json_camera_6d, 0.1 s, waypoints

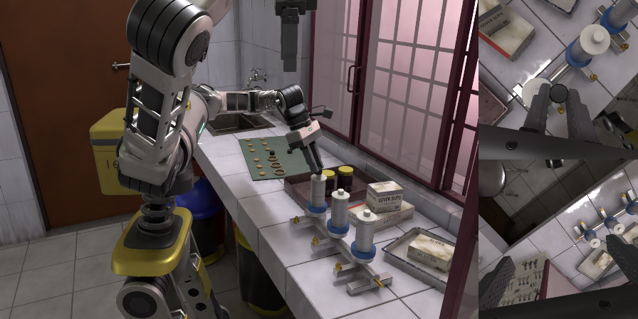R 85 -176 675, 4 92 40, 6 -40 91, 110. L 218 20 1091, 38 92 12, -60 34 -73, 21. Base. Camera 1506, -4 -92 -40
{"right": {"position": [0.085, -0.176, 0.675], "rotation": [-0.997, 0.008, 0.074, 0.064, -0.399, 0.915], "gripper": 0.110}, "left": {"position": [0.218, 0.020, 1.091], "rotation": [0.707, -0.203, -0.678, -0.598, 0.341, -0.726], "gripper": 0.021}, "base": [0.000, 0.000, 0.000]}

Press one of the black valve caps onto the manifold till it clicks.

{"right": {"position": [0.085, -0.176, 0.674], "rotation": [-0.997, 0.008, 0.074, 0.064, -0.400, 0.914], "gripper": 0.110}, "left": {"position": [0.218, 0.052, 1.017], "rotation": [0.657, -0.180, -0.732, -0.666, 0.316, -0.676], "gripper": 0.010}, "base": [0.000, 0.000, 0.000]}
